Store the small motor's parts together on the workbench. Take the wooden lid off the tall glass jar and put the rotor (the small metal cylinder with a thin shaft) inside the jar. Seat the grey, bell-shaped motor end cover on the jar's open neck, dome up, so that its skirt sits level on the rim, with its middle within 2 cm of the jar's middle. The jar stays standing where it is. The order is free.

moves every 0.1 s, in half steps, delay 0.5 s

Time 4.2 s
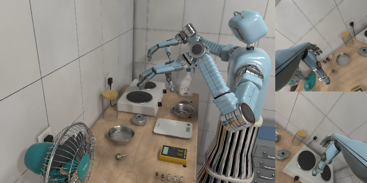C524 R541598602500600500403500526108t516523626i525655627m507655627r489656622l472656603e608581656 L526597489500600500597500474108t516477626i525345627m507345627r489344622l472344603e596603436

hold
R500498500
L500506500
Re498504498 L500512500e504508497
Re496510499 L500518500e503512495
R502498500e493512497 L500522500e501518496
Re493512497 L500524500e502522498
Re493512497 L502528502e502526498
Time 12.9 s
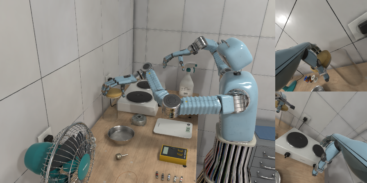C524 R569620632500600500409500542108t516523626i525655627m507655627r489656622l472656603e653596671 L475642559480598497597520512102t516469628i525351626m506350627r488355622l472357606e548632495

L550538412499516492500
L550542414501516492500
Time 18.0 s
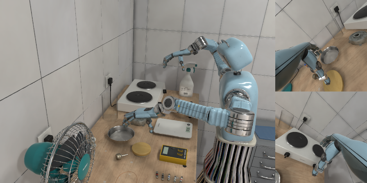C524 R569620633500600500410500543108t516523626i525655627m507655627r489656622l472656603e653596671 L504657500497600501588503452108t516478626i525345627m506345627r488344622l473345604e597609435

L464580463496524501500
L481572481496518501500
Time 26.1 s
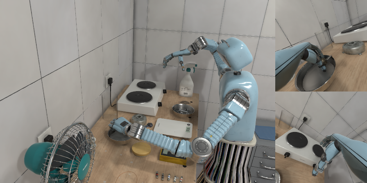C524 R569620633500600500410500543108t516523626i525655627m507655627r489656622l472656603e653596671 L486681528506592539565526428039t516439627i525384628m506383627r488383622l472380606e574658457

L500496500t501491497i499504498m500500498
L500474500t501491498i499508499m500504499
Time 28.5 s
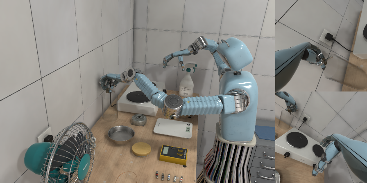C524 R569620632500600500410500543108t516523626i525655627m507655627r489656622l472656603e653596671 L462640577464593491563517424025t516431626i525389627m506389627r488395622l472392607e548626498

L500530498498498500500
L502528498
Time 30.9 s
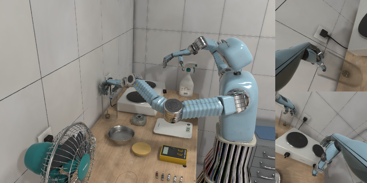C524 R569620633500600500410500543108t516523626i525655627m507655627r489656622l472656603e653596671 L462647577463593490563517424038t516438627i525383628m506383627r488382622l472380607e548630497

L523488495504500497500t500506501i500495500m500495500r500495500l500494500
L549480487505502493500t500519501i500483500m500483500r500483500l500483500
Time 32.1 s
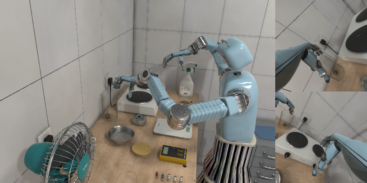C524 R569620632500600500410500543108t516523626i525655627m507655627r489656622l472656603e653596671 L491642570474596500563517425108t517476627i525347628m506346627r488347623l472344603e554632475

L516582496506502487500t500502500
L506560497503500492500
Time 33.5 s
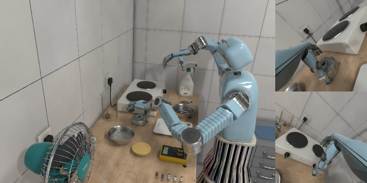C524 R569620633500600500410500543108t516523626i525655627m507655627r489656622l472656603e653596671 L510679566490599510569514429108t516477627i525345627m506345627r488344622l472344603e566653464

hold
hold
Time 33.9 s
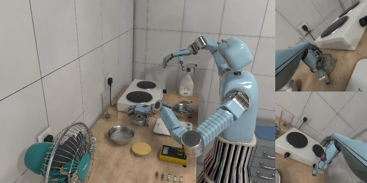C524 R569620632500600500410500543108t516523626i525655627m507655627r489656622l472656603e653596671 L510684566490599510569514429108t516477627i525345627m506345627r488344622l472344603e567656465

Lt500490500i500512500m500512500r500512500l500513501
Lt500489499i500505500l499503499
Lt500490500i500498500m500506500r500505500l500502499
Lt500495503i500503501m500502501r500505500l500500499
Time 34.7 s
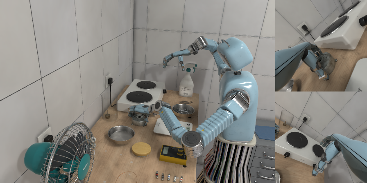C524 R569620632500600500410500543108t516523626i525655627m507655627r489656622l472656603e653596671 L510684566490599510569514429091t516466627i525358627m506358627r488359622l472361606e567656465

L500486500500498500500
L500462500500496500500
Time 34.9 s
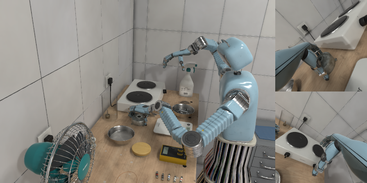C524 R569620632500600500410500543108t516523626i525655627m507655627r489656622l472656603e653596671 L510684566490599510569514429096t516467629i525355627m506355627r488361622l473361606e567656465

L498430502500488500500
L494406503500478500500e467462523
L487396506500470500500e457454541
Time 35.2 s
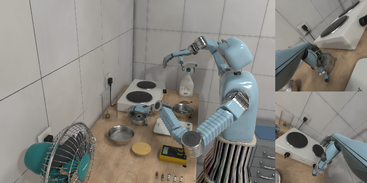C524 R569620632500600500410500543108t516523626i525655627m507655627r489656622l472656603e653596671 L510684566490599510569514429099t516471627i525355627m506355627r488361622l473360606e567656465

L473394508498466500500
L459396512498464500500
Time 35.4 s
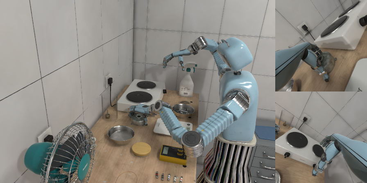C524 R569620632500600500410500543108t516523626i525655627m507655627r489656622l472656603e653596671 L510682566490599510570514430098t516470627i525355627m506355627r488362622l473360606e567654465

L448404516500464500500
L434416520500464502500
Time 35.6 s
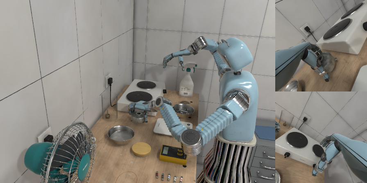C524 R569620632500600500410500543108t516523626i525655627m507655627r489656622l472656603e653596671 L510674566490599510574514434098t516470627i525355627m506355627r488362622l473361606e563651467

L420426522500464502500
L412436523500466502500
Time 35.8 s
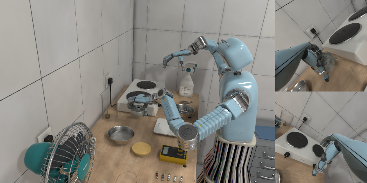C524 R569620632500600500410500543108t516523626i525655627m507655627r489656622l472656603e653596671 L507662567489599508582514444098t517470627i525355627m506355627r488362622l473361606e558645473

L407448526498466502500
L403464526498464502500
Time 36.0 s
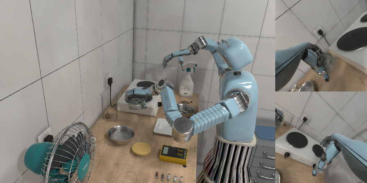C524 R569620632500600500410500543108t516523626i525655627m507655627r489656622l472656603e653596671 L502651568488599506589514456098t517470627i525355627m506355627r488362622l473361606e553640481

L399480527501464504500
L418504522501470504500
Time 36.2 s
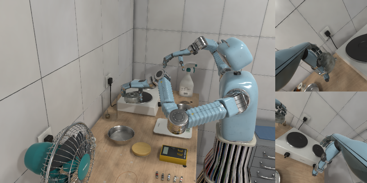C524 R569620632500600500410500543108t516523626i525655627m507655627r489656622l472656603e653596671 L495643570487599505594513468098t517470627i525355627m506355627r488362622l473361606e549634491

L453530513499478504500e506488556
L480532503501484506500
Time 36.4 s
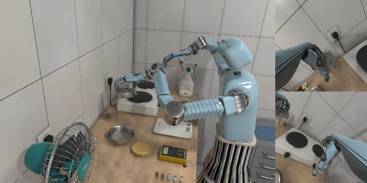C524 R569620633500600500410500543108t516523626i525655627m507655627r489656622l472656603e653596671 L485637573487599503597513480098t517470627i525355627m506355627r488362622l473361606e547628501

L494516499
L498504498
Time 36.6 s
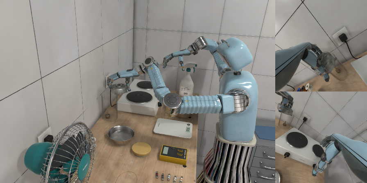C524 R569620633500600500410500543108t516523626i525655627m507655627r489656622l472656603e653596671 L474633576488599501599512494098t517470627i525355627m506355627r488362622l473361606e547623513

hold
hold
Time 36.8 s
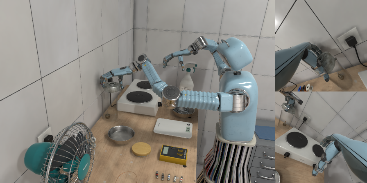C524 R569620633500600500410500543108t516523626i525655627m507655627r489656622l472656603e653596671 L466635578488599499599512504098t517470627i525355627m506355627r488361622l473360606e548621520

L502510498498502500500
L504520497
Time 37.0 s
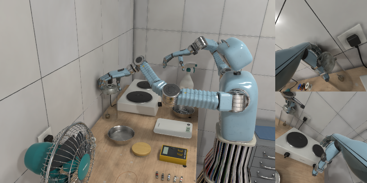C524 R569620633500600500410500543108t516523626i525655627m507655627r489656622l472656603e653596671 L464638578486599499599514509098t517470627i525355627m506355627r488362622l473360606e548622521

L502522498
L502516498
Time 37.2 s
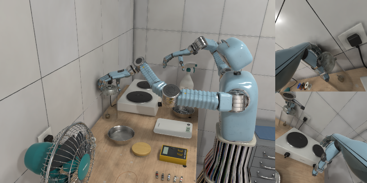C524 R569620632500600500410500543108t516523626i525655627m507655627r489656622l472656603e653596671 L464638578486599499599514509098t517470627i525355627m506355627r488362622l473360606e548622521

L502508500t499488502r501502500
hold
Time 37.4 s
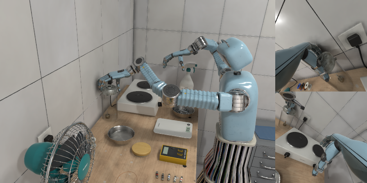C524 R569620633500600500410500543108t516523626i525655627m507655627r489656622l472656603e653596671 L464639578486599499599514509098t517470627i525355627m506355627r488361622l473360606e548623520

hold
L500500498t500494502i499506501m500504500r500501500
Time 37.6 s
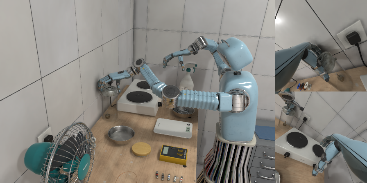C524 R569620633500600500410500543108t516523626i525655627m507655627r489656622l472656603e653596671 L464641578486599498599514508098t517470627i525355627m506355627r488362622l473360606e548625520

Lt501500500i499500500m500501500r499500500
Lt500501501i500498500m500498500r500498500l500498500
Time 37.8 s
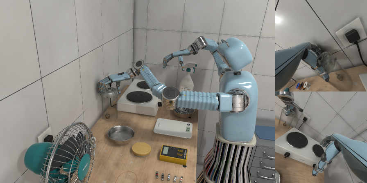C524 R569620633500600500410500543108t516523626i525655627m507655627r489656622l472656603e653596671 L465643578486599498599514508098t517470627i525355627m506355627r488362622l473360606e548625519

Lt500503499i500496500m500496500r500496500l500495500
Lt500505498i500494500m500494500r501493499l500490500
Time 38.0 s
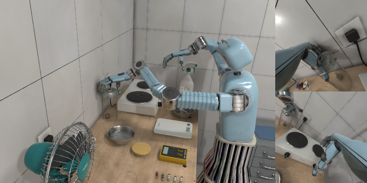C524 R569620633500600500410500543108t516523626i525655627m507655627r489656622l472656603e653596671 L464643578486599498599514508098t516469628i525355627m506355627r488361622l473360606e548625520

Lt500505497i500496500r500488500l499486497
Lt500502499m500498500r500492501l499489496
Li500501500r500495501l500499500
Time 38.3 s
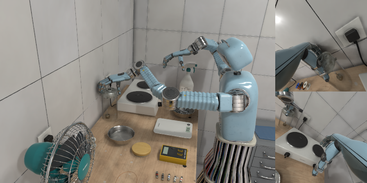C524 R569620633500600500410500543108t516523626i525655627m507655627r489656622l472656603e653596671 L464643578486599498599514508101t516471628i525353627m506354627r488361622l473360606e548625519

L502498500t500499501
Ll501502502
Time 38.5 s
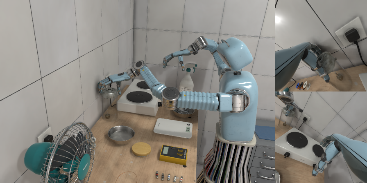C524 R569620633500600500410500543108t516523626i525655627m507655627r489656622l472656603e653596671 L464643578486599498599514508107t516473627i525350627m506350627r488357622l472354606e548625519

Ll501501501
Lt500500499l501500500
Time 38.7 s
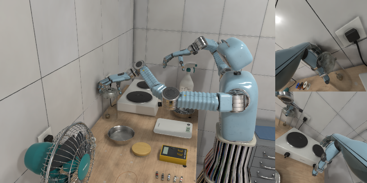C524 R569620633500600500410500543108t516523626i525655627m507655627r489656622l472656603e653596671 L464643578486599498599514508108t516476625i525348627m506348627r488349622l471344603e548626519

L500488500i500500501
L500470500t500499500
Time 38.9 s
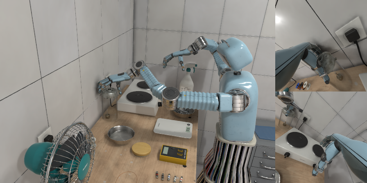C524 R569620633500600500410500543108t516523626i525655627m507655627r489656622l472656603e653596671 L465643578486599498599514508108t516475627i525349627m506348627r488348623l472346605e548626519

L513454494
L536446483
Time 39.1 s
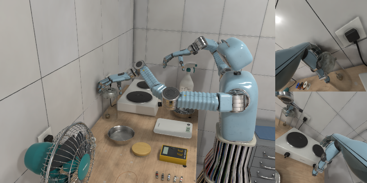C524 R569620633500600500410500543108t516523626i525655627m507655627r489656622l472656603e653596671 L465643578486599498599514508108t516474627i525349627m506348627r488348623l472346605e548625519

L557448474
L572456467500500498500
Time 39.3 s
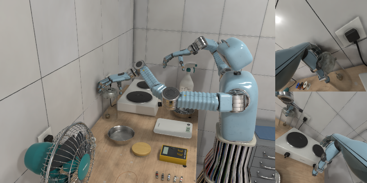C524 R569620633500600500410500543108t516523626i525655627m507655627r489656622l472656603e653596671 L464642578486599498599514508108t516474626i525349627m506348627r488348623l473346605e548625520

L580464464
L581470462e499496452
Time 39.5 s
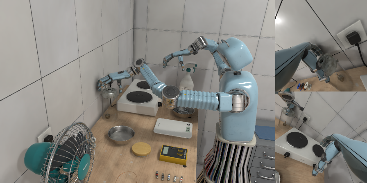C524 R569620633500600500410500543108t516523626i525655627m507655627r489656622l472656603e653596671 L466638577486599498599514508108t516473626i525349628m506348627r488348623l473346605e548623519

L581472462e500490458
L580474464e501488464
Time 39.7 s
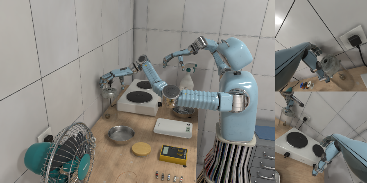C524 R569620633500600500410500543108t516523626i525655627m507655627r489656622l472656603e653596671 L471632575485599498599515508108t516473626i525349628m506348627r488348623l473346605e547622515

L570478470e502478469
L553482476e504468469
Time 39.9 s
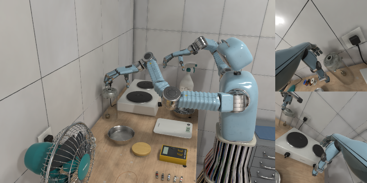C524 R569620633500600500410500543108t516523626i525655627m507655627r489656622l472656603e653596671 L480628571485599499599515508108t516473626i525349628m506348627r488348623l473346605e547622510

L532488485e503474481
L515496492e503484490
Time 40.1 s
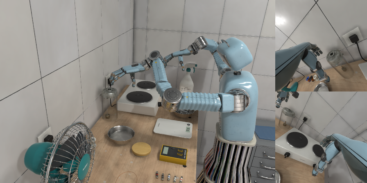C524 R569620632500600500410500543108t516523626i525655627m507655627r489656622l472656603e653596671 L489624567485599499598515508108t516473626i525349628m506348627r488348623l473346605e547621505

Le501492496
L500500500
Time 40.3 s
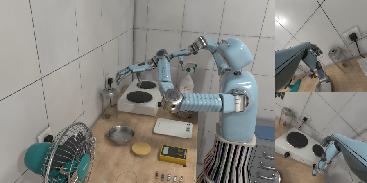C524 R569620633500600500410500543108t516523626i525655627m507655627r489656622l472656603e653596671 L497622563485599499599515508108t516473626i525349628m506348627r488348623l473346605e547619501

hold
hold
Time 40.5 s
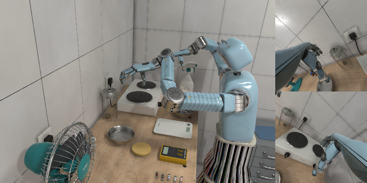C524 R569620632500600500410500543108t516523626i525655627m507655627r489656622l472656603e653596671 L501620562485599499599515508108t516473626i525349628m506348627r488348623l473346605e548616498

hold
hold
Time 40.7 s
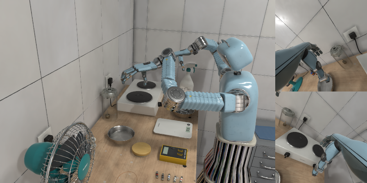C524 R569620633500600500410500543108t516523626i525655627m507655627r489656622l472656603e653596671 L501621561486599498599514508108t516473626i525349628m506348627r488348623l473346605e548615498

hold
hold
